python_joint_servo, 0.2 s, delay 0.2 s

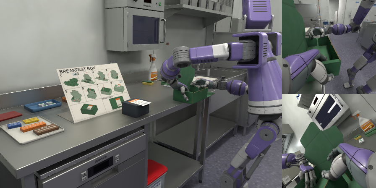R joints 9 23 0 101 113 -48 -17, 418 -109 987, 4 98 -17, 96 1 29, 39, tips 20 23 124, 21 76 125, 5 77 126, -9 80 121. L joints 99 38 -115 82 -38 59 124, 384 96 930, -52 -2 -86, -9 100 3, 12, tips 16 -34 123, 21 -60 123, 4 -61 124, -12 -63 121. Torso joints 502. Base. Camera -329 1393 1344, 64 -73 -26, -75 -66 1
right.servo_j([0.151, 0.409, -0.004, 1.768, 1.970, -0.833, -0.293])
right.gripper.move(0.039)
right.move_thumb(0.020, 0.023, 0.124)
right.move_index(0.021, 0.076, 0.125)
right.move_middle(0.005, 0.077, 0.126)
right.move_ring(-0.009, 0.080, 0.121)
left.servo_j([1.736, 0.663, -2.012, 1.432, -0.666, 1.035, 2.161])
left.gripper.move(0.012)
left.move_thumb(0.016, -0.034, 0.123)
left.move_index(0.021, -0.060, 0.123)
left.move_middle(0.004, -0.061, 0.124)
left.move_ring(-0.012, -0.063, 0.121)
torso.move(0.502)
base.move(0.000, 0.000, 0.000)

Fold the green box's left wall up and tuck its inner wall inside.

right.servo_j([0.147, 0.421, -0.011, 1.793, 1.956, -0.816, -0.243])
right.gripper.move(0.048)
right.move_thumb(0.015, 0.013, 0.124)
right.move_index(0.021, 0.080, 0.125)
right.move_middle(0.004, 0.080, 0.126)
right.move_ring(-0.011, 0.081, 0.121)
left.servo_j([1.641, 0.684, -1.938, 1.351, -0.566, 1.116, 2.030])
left.gripper.move(0.009)
left.move_thumb(0.015, -0.036, 0.124)
left.move_index(0.021, -0.059, 0.125)
left.move_middle(0.004, -0.058, 0.126)
left.move_ring(-0.013, -0.059, 0.122)
torso.move(0.501)
